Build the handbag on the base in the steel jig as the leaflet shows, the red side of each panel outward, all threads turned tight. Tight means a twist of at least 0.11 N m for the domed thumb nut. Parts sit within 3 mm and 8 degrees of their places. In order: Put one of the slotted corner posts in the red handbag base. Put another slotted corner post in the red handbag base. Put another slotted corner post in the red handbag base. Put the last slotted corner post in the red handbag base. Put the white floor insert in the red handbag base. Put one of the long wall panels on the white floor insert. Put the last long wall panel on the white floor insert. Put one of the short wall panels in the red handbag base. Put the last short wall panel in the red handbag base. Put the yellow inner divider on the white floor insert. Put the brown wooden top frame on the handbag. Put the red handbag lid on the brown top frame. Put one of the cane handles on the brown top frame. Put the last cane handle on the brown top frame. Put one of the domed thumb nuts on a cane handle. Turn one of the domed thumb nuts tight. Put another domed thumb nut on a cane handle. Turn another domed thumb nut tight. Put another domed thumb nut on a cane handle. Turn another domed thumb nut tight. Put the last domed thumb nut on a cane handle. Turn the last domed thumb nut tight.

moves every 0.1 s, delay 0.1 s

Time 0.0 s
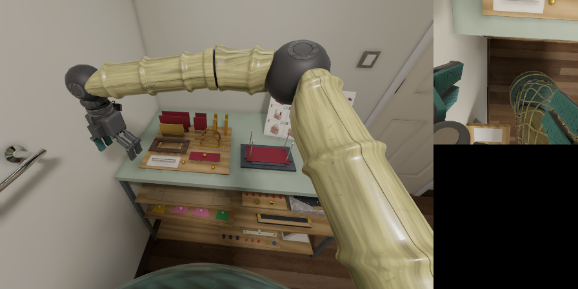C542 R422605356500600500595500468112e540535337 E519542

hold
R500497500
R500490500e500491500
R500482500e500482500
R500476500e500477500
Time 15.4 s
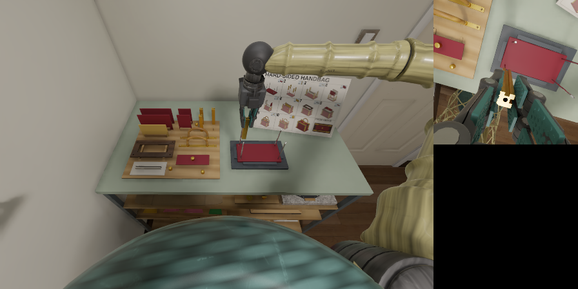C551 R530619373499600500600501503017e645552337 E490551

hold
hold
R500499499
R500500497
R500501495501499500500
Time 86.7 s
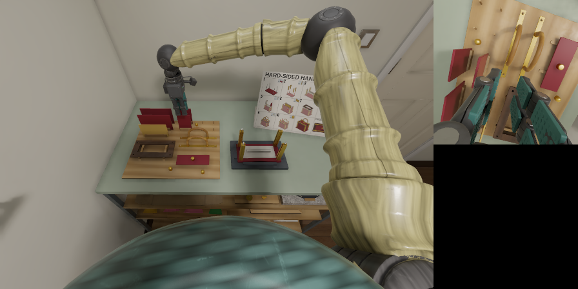C551 R458634408502600499501499400026e567547372 E490551

R437500518
R438500518501500502500
R440500517
R445502516
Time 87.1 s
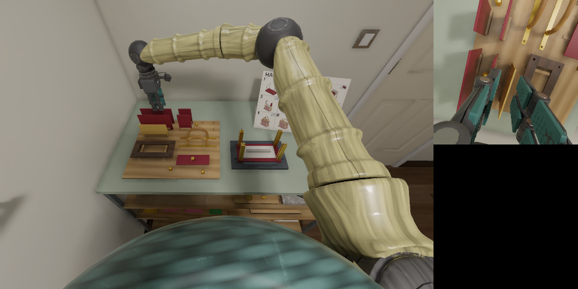C551 R430633416501600499501499400026e539553372 E490551

R455509513
R467517509502500501500
R482520506
R494520504
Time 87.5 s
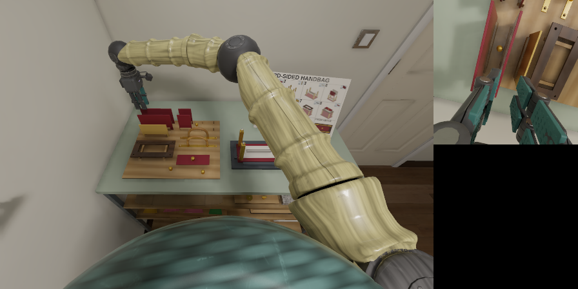C551 R410637421500600499501499400026e516561368 E490551

R500515503
R501511501
R501507500
R500504500
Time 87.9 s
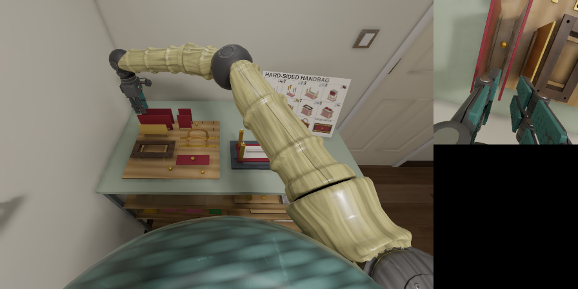C551 R408644422500600500501500400026e513565367 E490551

R500502500
hold
hold
hold
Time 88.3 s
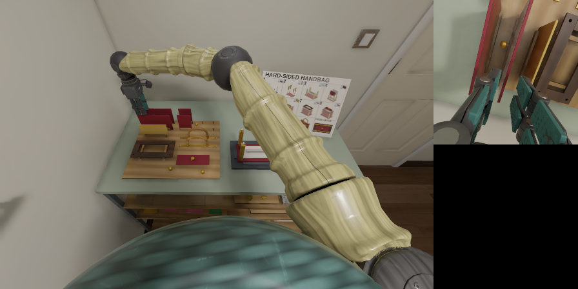C551 R408645422500600500501500400026e513566368 E490551

hold
hold
R501499500
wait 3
R507503500
